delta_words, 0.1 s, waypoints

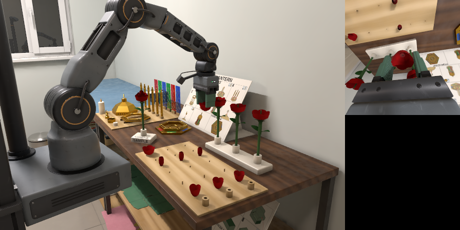R 121 255 1038, 0 100 1, -48 0 88, 49. Base. Camera 476, -1 28 96, 100 2 0

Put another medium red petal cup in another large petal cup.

R right 25 up 18 near 7 cw 2 close 5 B500500500
